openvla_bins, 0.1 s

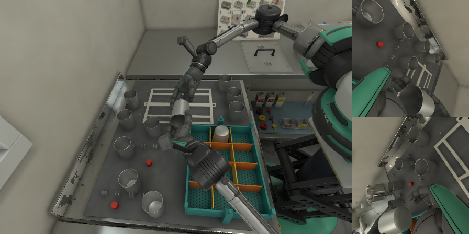R 23 -57 611, -8 77 -64, -59 48 65, 80, tips 15 0 124, 24 95 126, 6 94 125, -10 41 66, -22 39 60. L 12 8 553, 9 -73 68, 59 -51 -63, 50, tips 15 -13 124, 24 -79 125, 6 -79 125, -10 -42 56, -22 -42 51. Base. Camera 624, -7 -66 -74

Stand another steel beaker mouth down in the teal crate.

128 128 128 128 128 128 213 128 128 128 128 128 128 128 128 128 128 128 128 128 128 128 128 128 128 128 128 128 95 128 128 128 128 128 128 128 128 128 128 128 128 128 128 128 128 128 128
